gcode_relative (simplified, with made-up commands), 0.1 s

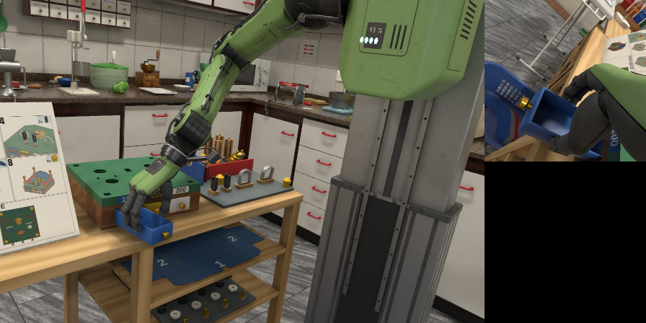R 273 -379 845, -1 -8 -100, 100 -4 0, 52, tips 14 14 124, 24 80 125, 8 82 125, -10 43 55. Base. Camera 744 247 1225, -74 -61 -28, -65 75 12

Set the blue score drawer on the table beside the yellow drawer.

G91 G1 X0.0 Y0.0 Z0.0 A0.0 B0.0 C0.0 S37.0
